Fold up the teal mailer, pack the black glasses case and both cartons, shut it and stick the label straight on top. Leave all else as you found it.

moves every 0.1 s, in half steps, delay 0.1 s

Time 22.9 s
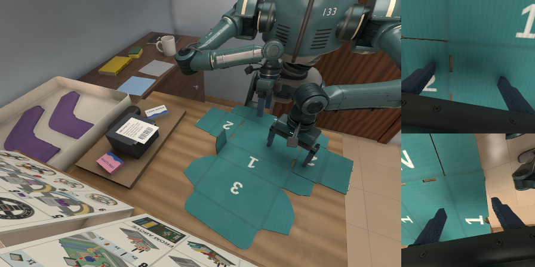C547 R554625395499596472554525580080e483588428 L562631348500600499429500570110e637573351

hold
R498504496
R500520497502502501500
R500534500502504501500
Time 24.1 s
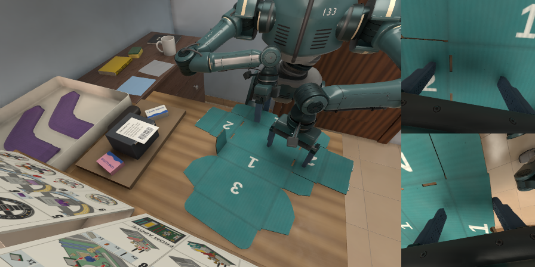C547 R552627392499596473555523580081e482588430 L562631348500600499429500570110e637573351

R479456471492500497500
R477458467486500500500
R475464466478500504500
R474472465473498508500
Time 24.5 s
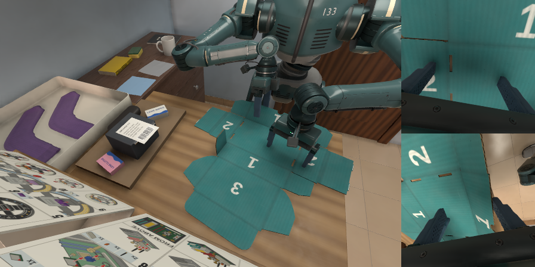C547 R549618388500594465555529578081e480584431 L562631348499600499428500570110e637573351

R470484462474496506500
R467494463477496501500
R465498466484498499500
R463498469491498496500
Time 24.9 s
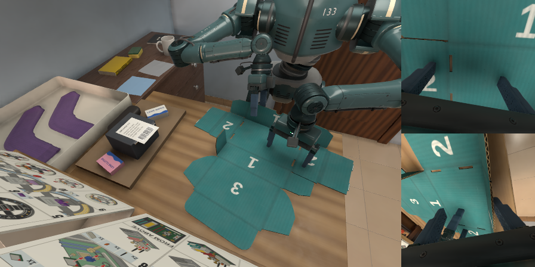C547 R544616382501587451552541575081e476583437 L562631348499600499428500570110e637573351

R460506470
R459514471
R463520476499500502500
R469520481
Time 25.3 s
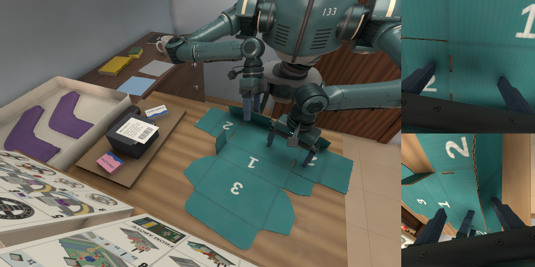C547 R538617377503586450553541574080e473583443 L562631348500600499428500570110e637573351

R478518487
R486512495502500501500
R493502527506500499500
R495496560511500495500
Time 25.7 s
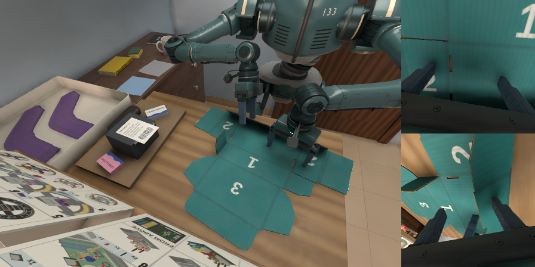C547 R536618378504587451553540575080e472584446 L562631348500600499428500570110e637573351

R488504577513500495500
R480516578516500494500
R471528577516500494500
R468532568516502494500
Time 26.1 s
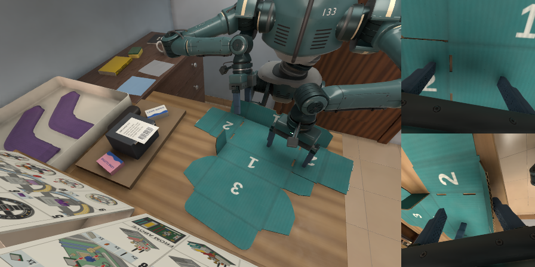C547 R532620395507591459555530578080e467582459 L562631348500600499428500570110e637573351

R476524542
R491512513506500499500
hold
hold
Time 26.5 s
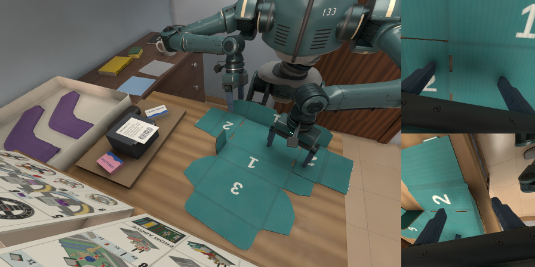C547 R529623401508593464555526579080e466581466 L562631348500600499428500570110e637573351

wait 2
R497502493
R496504492
R496504492
hold
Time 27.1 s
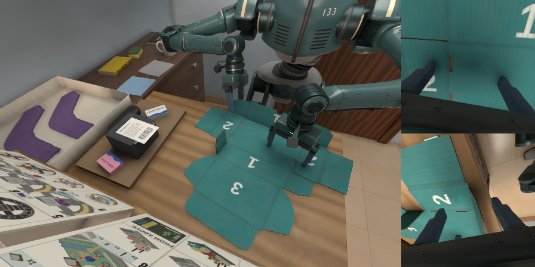C547 R529623400508593464555526579080e466581466 L562631348500600499428500570110e637573351

hold
R496500492501500498500
R475486473503496495500
R455470452505494493500
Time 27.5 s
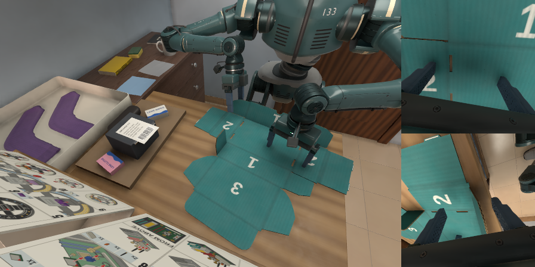C547 R529623399509593464555525579080e465581466 L562631348500600499428500570110e637573351

R463466438505494493500
R488472433505498493500e503488453
R514480431503500492500
R533488435503500492500
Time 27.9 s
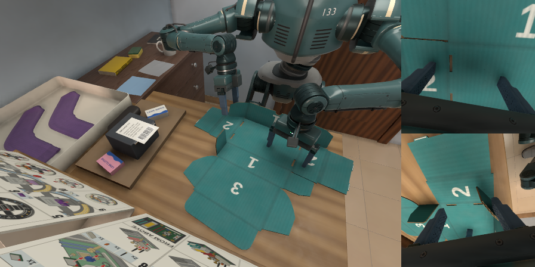C547 R523616387514593467554521582080e466578458 L562631348500600499428500570110e637573351

R549500447503500492500
R559508461502500494500
R563518480502500494500
R560526498502500494500
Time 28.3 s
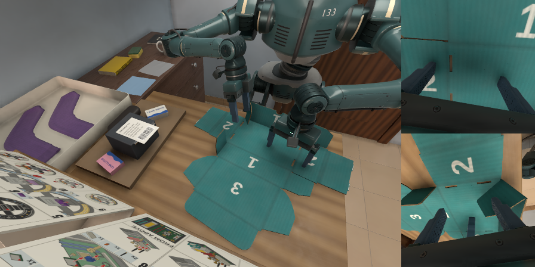C547 R534616378518593469554517582080e471581445 L562631348500600499428500570110e637573351

R549528510
R532522513501500496500
R516514509
R500502500
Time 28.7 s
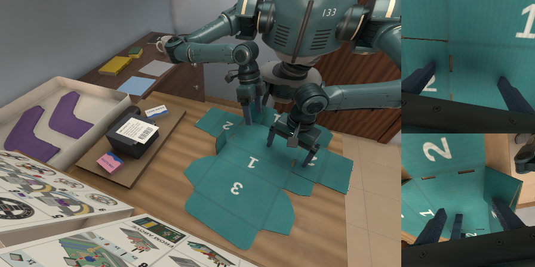C547 R543620381521593470555514583080e473584442 L562631348500600499428500570110e637573351

R481466485503500500500
R461436473506500502530
R436436465513500506500
R419458463519502511500
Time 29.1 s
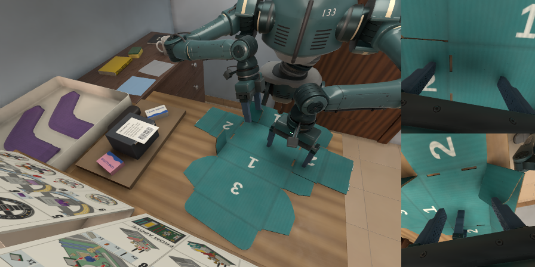C547 R538611378520594472555513583088e472578441 L562631348500600499428500570110e637573351

R413480449524502514500
R417496437526502516500
R424506427527502514500
R431518428524502514500
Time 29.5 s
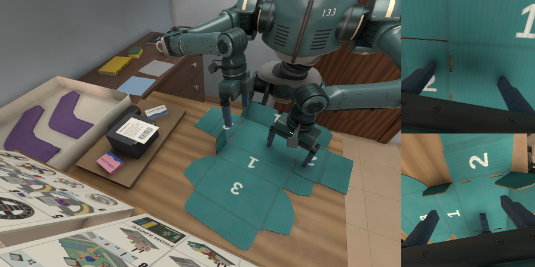C547 R521607367510599488555505583110e477572432 L562631348500600499428500570110e637573351

R452550447518500513500
R473580472512500511500
R491584492507500507500
R498566499
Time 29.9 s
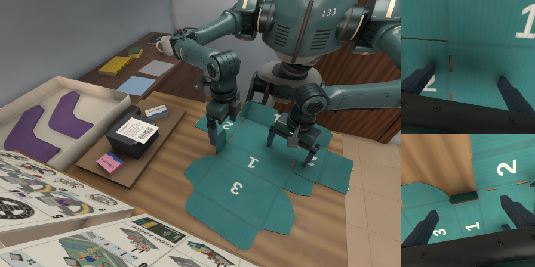C547 R513618358502600500555499584110e482575426 L562631348500600499428500570110e637573351

R500538500500500503500
R500516497
hold
hold
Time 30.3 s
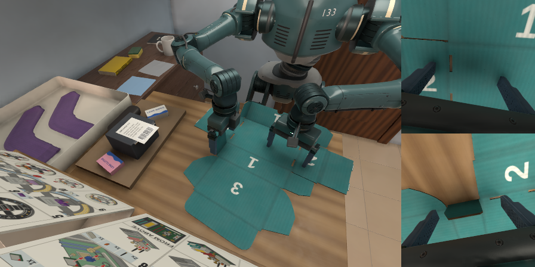C547 R513624359500600500555500584110e482577426 L562631348500600499428500570110e637573351

R503502509501500498500
R507498522504500498500
R507490522508500496500
R510480514509500494500
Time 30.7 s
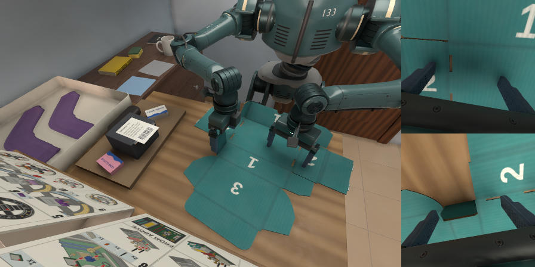C547 R514623362501600501555498584110e480576428 L562631348500600499428500570110e637573351

R511472512510500492500
R516470519511500491500
R521470526513500492500e496478502
R528472534512498494500e493464503
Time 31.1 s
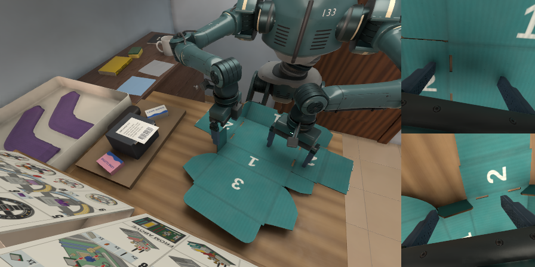C547 R516616365506600507555491583110e480573428 L562631348500600499428500570110e637573351

R533478540511498495500e489468512
R534486543509500494500e489472512
R532496544509500494500
R531506543
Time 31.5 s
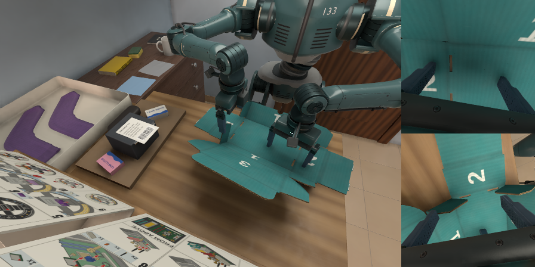C547 R522611374508599511555486582110e478567430 L562631348500600499428500570110e637573351

R528514537
R524520532
R516528519499500502500
R507532507491500506500
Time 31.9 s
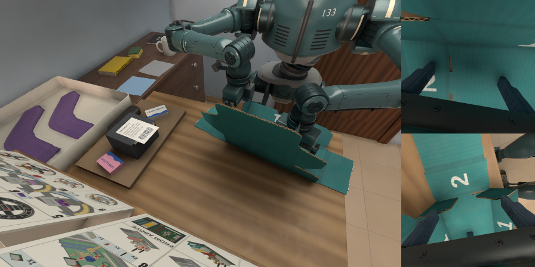C547 R527611381508599512555486582110e476568433 L562631348500600499428500570110e637573351

R500532497
R494528491503500500490
R492528487
R493528485507498497486
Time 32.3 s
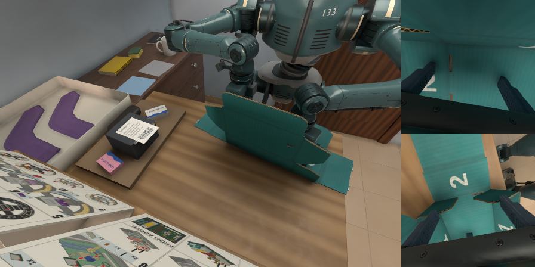C547 R528613381504600505555493583099e476568433 L562631348499600499428500570110e637573351

R493532485504498498500
R493532485500500500490
R490536486499500502500
R492534487498500503489
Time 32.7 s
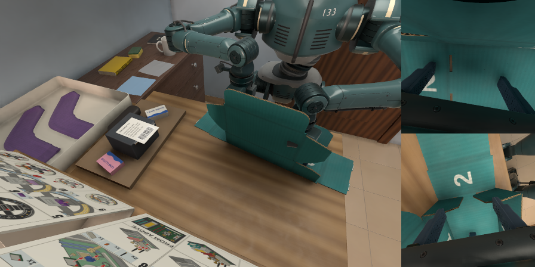C547 R527614379502600502555497583077e476568433 L562631348499600499428500570110e637573351

R494536491500500503500
hold
R496532495
hold
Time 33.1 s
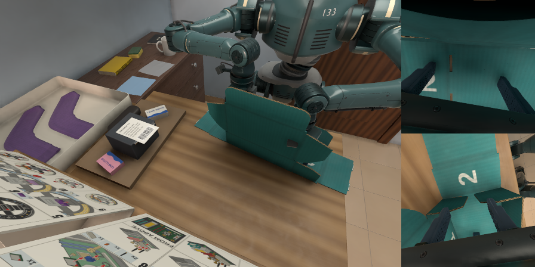C547 R526614378500600499555501583065e476568433 L562631348499600499428500570110e637573351

hold
R498534496504500498500
R497538498503500500490
R497542498503500500500
R497542498503500500482
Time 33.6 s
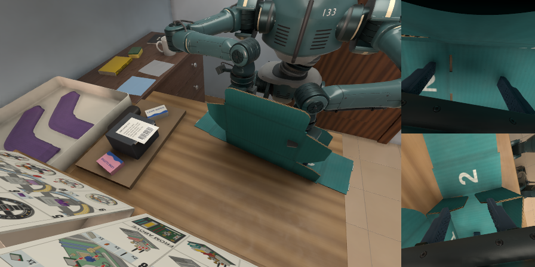C547 R526615377499600497555503583056e476568433 L562631348499600499428500570110e637573351

R497538498
hold
hold
L516502499499500492460
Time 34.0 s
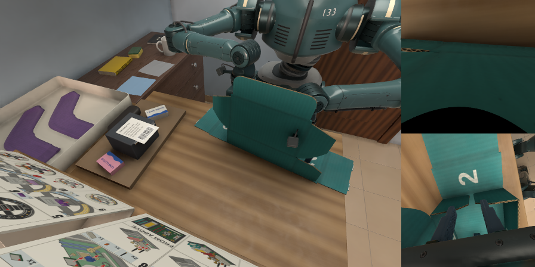C547 R526616378498600496555504583043e476569433 L562631348499600499428500570110e637573351

L526462501499500492460
L539428503497498498460
L547416506498494506460
L565434511502488514460
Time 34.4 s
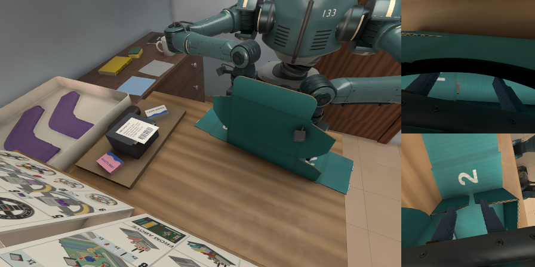C547 R527616377499600496555504583043e476569433 L568622349501600498427502569083e644568350

L577450515503484519460
L585460518504484522460
L586466521504484522460
L579488530505486521460
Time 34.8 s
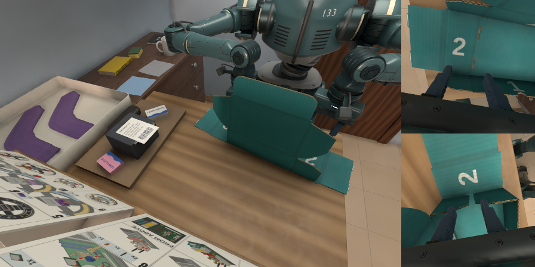C547 R527616377499600497555504583043e476568433 L584610353486599499421490561047e669566354

L566518541505490518460
L534556538505496511467e566520531
L502578521
L479560481500500500500
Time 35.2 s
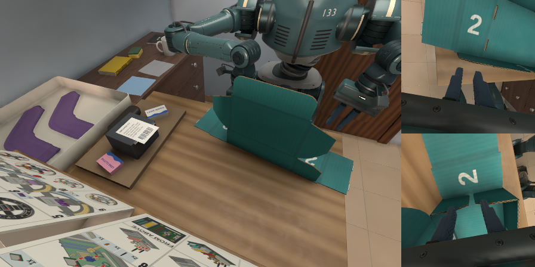C547 R527616377499600497555504583043e476568433 L595616361475597500419479555011e683570361

L467526443500500500500
L451502437
L437500454
L426500480
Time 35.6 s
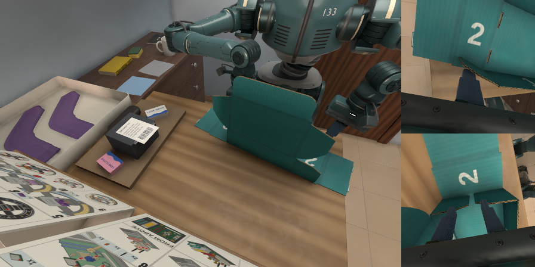C547 R527616377499600496555504583043e476568433 L588621352475597500419479556000e674572356

L424500501
L432500521
L444502534
L461504549
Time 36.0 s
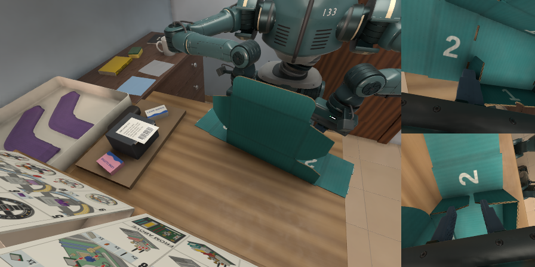C547 R527616377499600496555504583043e476568433 L574620354475597500419480556000e661573352

L476504556
L492504550
L501504537
L503504519
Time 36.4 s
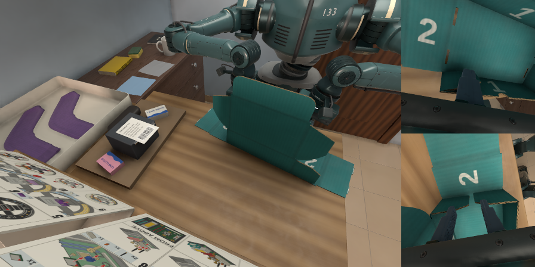C547 R527616377499600496555504583043e476568433 L570620364475597499419479555000e658573352

L501498506
L495462482e500474497
L495428458499500502500
L510434426494498508500
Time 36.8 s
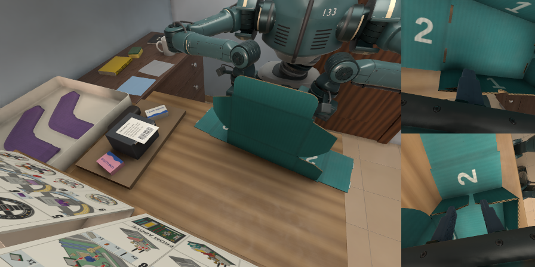C547 R527616377499600497555503584043e476568433 L570615364475597499420479556000e657569351

L529468403490496515500
L541494389488494521500
L542506388486494520500
L534516388486494520500
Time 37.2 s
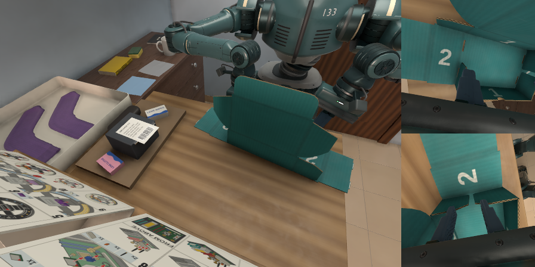C547 R527616377499600496555503584043e476568433 L576609345464593492420474555000e671569355

L522526388487494518500
L497540396489494516500
L467550411490494510500
L432548455495496507500
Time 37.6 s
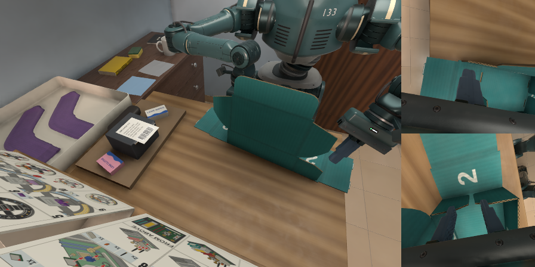C547 R527616377499600496555504583043e476568433 L579614323453587482422469554000e674575357

L414534501e433512480
L459518537497500500500
R494534501 L519508553495500497500
L541506563496500495500
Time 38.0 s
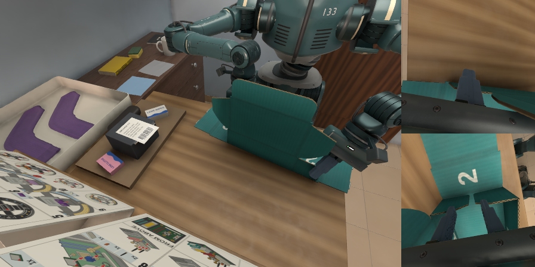C547 R527616377499600496555504583043e476568433 L569620324452585479422469554000e670576355

L520504570497500493500
L489504572497500493500
L465504568499500494500
L449504552499500494500
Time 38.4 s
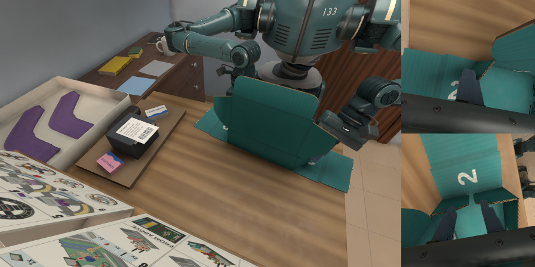C547 R527616377499600496555503583043e476568433 L572620339455586477421474555000e670576355

L442502535499500494500
L438502513498500496500
L436502497498502496500
L447502485
